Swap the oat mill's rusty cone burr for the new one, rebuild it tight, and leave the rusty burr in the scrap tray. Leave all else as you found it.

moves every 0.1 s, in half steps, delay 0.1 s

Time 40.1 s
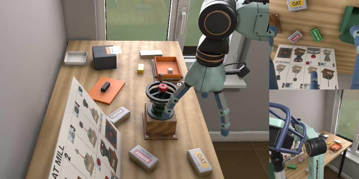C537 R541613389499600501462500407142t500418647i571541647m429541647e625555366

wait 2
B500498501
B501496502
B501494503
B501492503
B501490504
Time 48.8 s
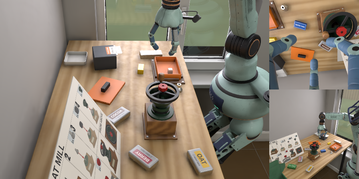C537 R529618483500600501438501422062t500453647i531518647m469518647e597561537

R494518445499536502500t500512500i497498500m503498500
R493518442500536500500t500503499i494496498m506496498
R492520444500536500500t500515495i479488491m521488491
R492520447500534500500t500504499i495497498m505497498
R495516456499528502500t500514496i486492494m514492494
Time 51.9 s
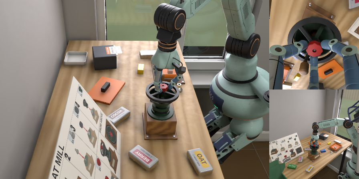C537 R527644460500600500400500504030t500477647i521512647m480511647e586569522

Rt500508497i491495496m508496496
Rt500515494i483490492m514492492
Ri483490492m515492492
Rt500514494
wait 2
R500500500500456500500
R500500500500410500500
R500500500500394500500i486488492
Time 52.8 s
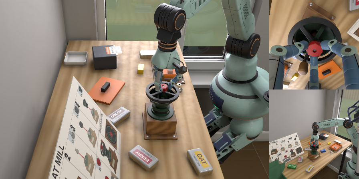C537 R527644460500600500400500500026t500479647i519512647m482510646e586569522

R500500500498394499500i487483491m518497491
R498498499498394499500t500514494i488478490m522500491
R498498499500392500500t500516493i489475489m525502489
R501498498500392500500t500517492i488474488m526502489
R504500498500392500500i484477487
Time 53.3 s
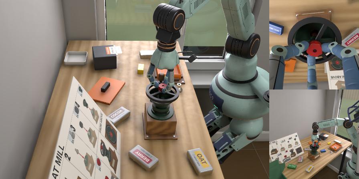C537 R526644460500600500454500411025t500480646i517515646m482505646e586569522

R506500499500394500500t500516492m522498489
R507498501500392500500
R507500501500394500500
R507500504500394500500
R507498504500392500500i481478486m522498489
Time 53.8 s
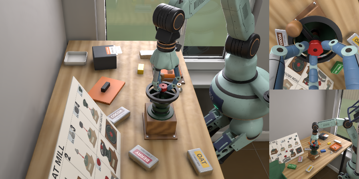C537 R526644460500600500551500414024t500480646i520513647m484507645e586569522

R506498505500392500500
R506500508500394500500
R505500507500400500500i482478486m522499489
R504500508500438500500
hold
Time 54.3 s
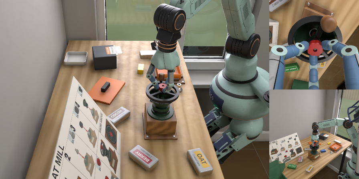C537 R526644459500600499600500496024t500480646i520512647m484507645e586569522

Rm522500489
hold
R501500508501500498500t500513494i483487491m514496493
R501500508501496498500t500504498i495494497m505500498
R501500508500494500500t500499500i501500500m499500500
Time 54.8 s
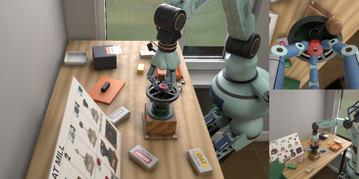C537 R527644459500600499600500505024t500480646i521512647m485508645e586569522

R501500508500500500500t500497500i503501500m498502500
R499500507500514500500t500495500i505502500m497503500
R501498506503552500500t500494500m496506500
R502498501503590500500i501501500m496507500
R500496500500608500500t500498500m497506500
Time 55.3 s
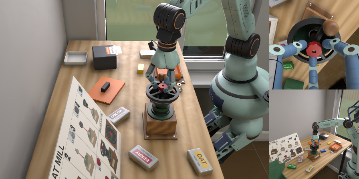C537 R526644460500600500600500490036t500474646i524514647m478510646e586569522

R500496500500610500500m498502500
R500496500500608500500m500499500
R500498500500610500500
R500498500500612500500
R500500500501610498500
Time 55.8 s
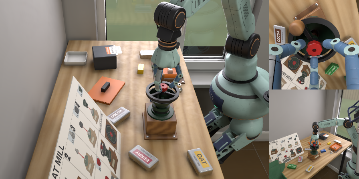C537 R527643460500600500552500415040t500472647i524514647m476514646e586569522

R500500500501608498500
R500502500500610500500
R500504500500610500500
R500504500500610500500t500505500i496497500m504498500
R500504500500610500500
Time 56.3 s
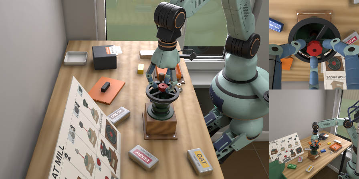C537 R527643460500600500452500412039t500472647i524514647m476514646e586569522

R500504500500602500500t500505500i496497500
R500502500500568500500t500505500i496497500m504498500
R500502500500528500500t500505500i499500500
R500500500500504500500t500501500i498500499m500499500
R500500500500488500500t500505497i492496496m506495497
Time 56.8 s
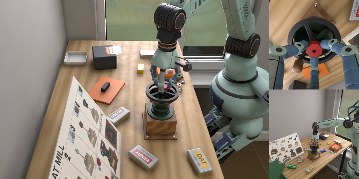C537 R527644460500600500403500476029t500478647i521511647m480512647e586569522

R500502500500448500500t500509495i485492493m512492494
R500500500500410500500t500513494i482490491m516490491
R500500500500392500500i484490492m516491492
R500500500500388500500i485489492
R499498502500388500500m515492493
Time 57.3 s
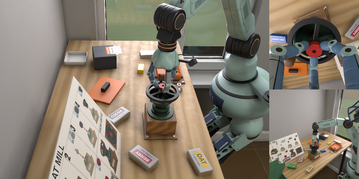C537 R527645460500600500431500428026t500479646i518512646m481511646e586569522

R499498502500392500500
R502500501500392500500
R502498501500390500500
R500498500500388500500
R500500500500390500500
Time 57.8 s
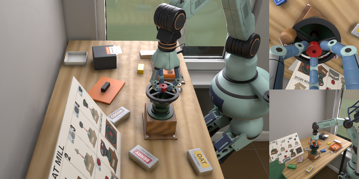C537 R527644460500600500529500404026t500480646i518512646m481511646e586569522

R502500501500390500500i486488492m516492492
R502500501500390500500
R500498500498390499500
R502498501498398499500t500509496i490491495m512494495
R502500501500432500500t500503499i496497499m504498499
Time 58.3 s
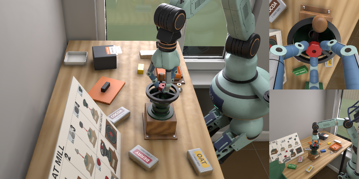C537 R527644460500600500597500476026t500479646i518511646m481511646e586569522

R502500501500470500500t500499500i501501500m499500500
R500500500500494500500t500497500i502502500m497502500
R499500502500514500500t500497500i503502500m497503500
R500498500500552500500
R500498500500590500500i502501500
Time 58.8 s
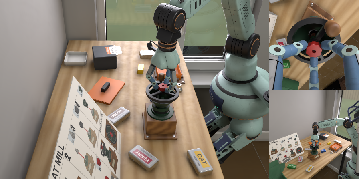C537 R527644460500600500600500503032t500476646i520513646m478512646e586569522

R500496500500606500500t500498500i502501500
R500496500500610500500m499500500
R500496500500610500500t500498500
R500496500501610498500i501500500
R500498500501610498500
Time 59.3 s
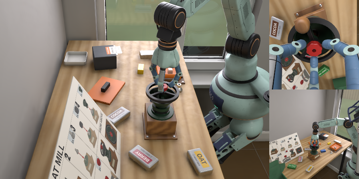C537 R527643460500600499560500420037t500473646i523514646m477513646e586569523

R500500500502608501500
R500502500502610501500
R500502500500610500500
R500504500500610500500
R500504500500610500500t500505500i496497500m504498500
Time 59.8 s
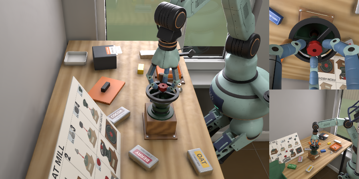C537 R527643460499600500471500404038t500473646i524514647m476513646e586569522

R500504500500610500500
R500504500500602500500t500505500m504498500
R500502500500568500500t500505500i496498500m504498500
R500502500500528500500t500499500i499500500m504498500
R500500500500504500500t500501499i498500499m501499499
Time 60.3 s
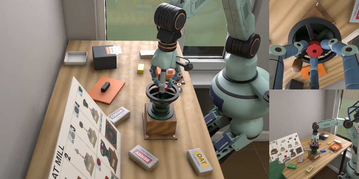C537 R527644460500600500403500474030t500478647i521511647m480511647e586569522

R499500502500486500500t500506497i491497496m507495496
R500502500500448500500t500510496i486494494m511493494
R500500500498410499500
R499500502498394499500t500510496i487492494m513494494
R499500502500390500500t500511495i486491493m515493493
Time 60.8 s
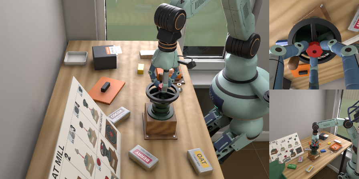C537 R527644460500600500418500443027t500479646i519511646m481510646e586569522

R500498500500390500500t500512495i485490492m517492492
R500498500500390500500
R500500500500390500500
R500498500500390500500m516492492
R500498500500390500500
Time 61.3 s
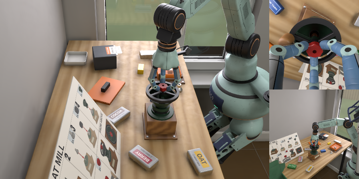C537 R527644460500600500508500400026t500479646i519510646m481510646e586569522

R500500500498388499500
R502498501498390499500
R502498501500390500500
R503500500499390502500
R502500501500398500500
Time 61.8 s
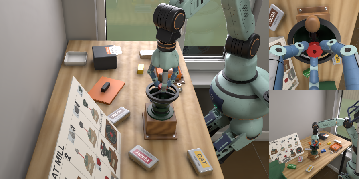C537 R526644460500600500590500457026t500479646i519510646m481510646e586569522

R502498501500436500500
R502500501500478500500
hold
Ri485492493m517494492
Rt500509497i489494495m513495495
R502500501500496500500t500503499i496498499m505498499
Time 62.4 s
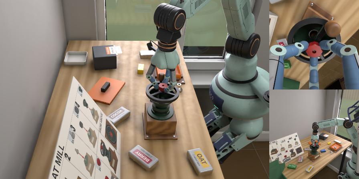C537 R526644460500600500600500505026t500479646i519510646m481510646e586569522

R502500501500494500500t500499500i501500500m499500500
R502500501500500500500t500497500i503501500m497501500
R502500501501514498500t500496500i504502500m497502500
R500498500501552498500
R500498500500590500500i502501500
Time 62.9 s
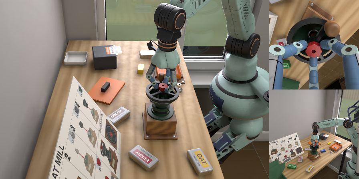C537 R527644460500600500600500503032t500476646i521511646m478511646e586569522

R500496500500606500500t500499500i501501500m499501500
R500496500500610500500t500499500i501501500m499501500
R500496500500610500500m499501500
R500496500500610500500t500499500i500501500m499501500
R500498500500610500500i500501500
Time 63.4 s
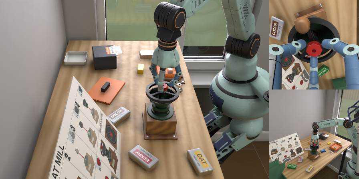C537 R527643460500600500561500420037t500473646i524513646m477513647e586569522

R500500500501608498500m500501500
R500502500501610498500
R498504499502610501500
R500504500502610501500
R500504500500610500500t500505500i496498500m504498500
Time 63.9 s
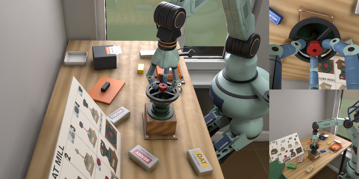C537 R527643460500600500462500408038t500473646i524513646m476514647e586569522

R500504500500610500500
R500504500500604500500t500505500i496498500m504497500
R500502500500568500500t500505500i496498500m504497500
R500500500500530500500t500502500i496497500m504497500
R500500500500504500500t500499500i499500500m505497500
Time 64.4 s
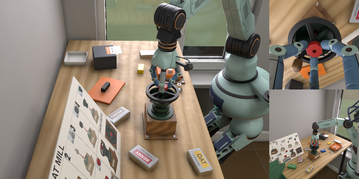C537 R527644460500600500403500474030t500478647i520512647m480511647e586569522

R500500500500486500500t500505498i493497497m506497497
R500500500500448500500t500511496i487493494m512494494
R500500500500410500500t500513495i485491492m514493492
R500500500498394499500t500510496i487491494m513495494
R500500500498392499500t500510495i486490492m514494492
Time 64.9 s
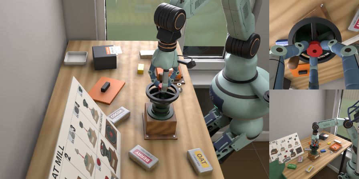C537 R527644460500600500418500443026t500480646i519512647m481509647e586569522

R501500498500390500500t500511495i485489492m516493492
R501500498500390500500t500512494i484488491m517493491
R501498498500390500500t500512495
R503498500500390500500
R503500500500390500500
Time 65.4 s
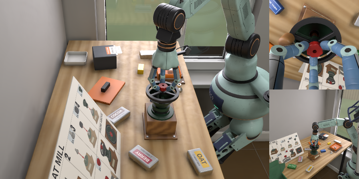C537 R526644460500600500508500400026t500480646i519512646m481509646e586569522

R502500501498390499500
R502498501498390499500
R502498501500390500500m518494492
R503500503499390502500
R503500503500398500500t500509496i489490494m514496494
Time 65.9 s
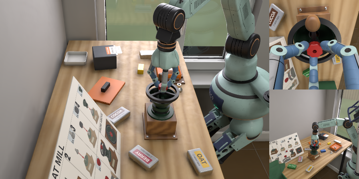C537 R526644460500600500585500448026t500480646i518512646m481509646e586569522

R503500503500432500500t500503499i496497498m505499498
R503500503500472500500t500499500i501501500m499501500
R502500504500496500500t500497500i503502500m497502500
R500500503500512500500t500496500i505503500m496503500
R502498501500552500500i504502500
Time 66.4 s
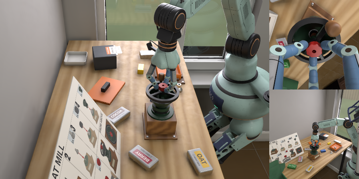C537 R527644460500600500600500507030t500477647i520512646m479510647e586569522

R500496500500590500500
R500496500501608498500t500499500m499501500
R500496500501610498500t500499500m500501500
R500496500500612500500t500499500m500501500
R500496500500612500500t500499500m500501500
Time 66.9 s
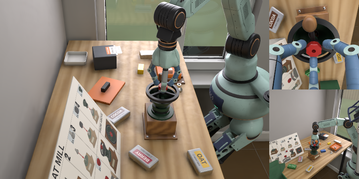C537 R527643460500600500576500435037t500474647i523514647m476512647e586569522

R500498500500608500500t500499500m500501500
R498500499500608500500
R500502500500610500500
R500504500501610498500
R500504500501610498500
